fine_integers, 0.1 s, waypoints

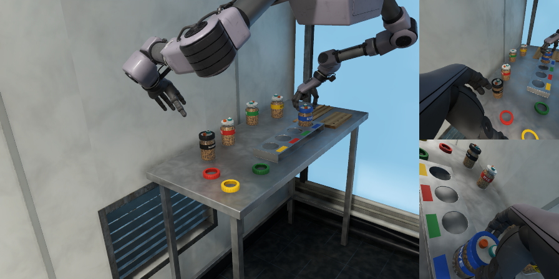R 294 -392 123, 1 0 -100, 77 64 0, 57, tips 11 10 124, 24 82 125, 5 83 125, -12 43 56, -28 40 50. L 351 332 322, -30 -40 -87, -77 64 -2, 86, tips 16 3 124, 25 -97 126, 5 -97 126, -15 -97 122, -38 -96 106. Base. Camera -481 1096 687, 63 -67 -39, -75 -66 -7
29380,-39180,12329,13223,28410,19,5739,1148,1018,12416,2368,8213,12547,500,8303,12494,-1180,4310,5553,-2772,4000,5050,35102,33162,32217,11269,-24083,3263,8576,1550,349,12431,2513,-9745,12576,500,-9708,12567,-1527,-9700,12176,-3831,-9560,10649,0,0,0

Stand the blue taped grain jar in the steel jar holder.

29376,-39282,12029,13171,28318,-43,4301,1782,5516,11115,2179,6120,12231,500,6139,11862,-1169,4314,5546,-2749,4008,5044,35112,33135,32217,11273,-24028,3363,8713,1539,348,12428,2514,-9806,12574,500,-9726,12567,-1520,-9718,12174,-3807,-9488,10656,3,-17,0
